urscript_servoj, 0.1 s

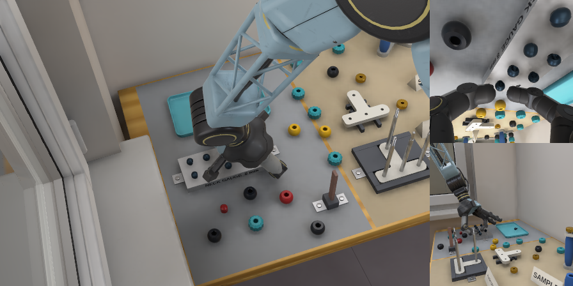R joints -42 40 -2 111 -48 37 53, 617 304 813, 32 -33 -89, 85 51 12, 14, tips 0 -20 158, 30 124 157, 0 18 160, -30 124 157. Torso joints 448. Base. Camera -47 462 1715, 62 -6 -78, -19 -98 -8
servoj([-0.7316, 0.6984, -0.0350, 1.9451, -0.8363, 0.6397, 0.9169])
rq_move(231)
set_thumb([0.000, -0.020, 0.158])
set_index([0.030, 0.124, 0.157])
set_middle([0.000, 0.018, 0.160])
set_ring([-0.030, 0.124, 0.157])
set_torso([0.448])
set_base([0.000, 0.000, 0.0000])

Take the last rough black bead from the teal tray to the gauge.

servoj([-0.7269, 0.6824, -0.0288, 1.9454, -0.8261, 0.6530, 0.9007])
rq_move(230)
set_ring([-0.030, 0.125, 0.157])
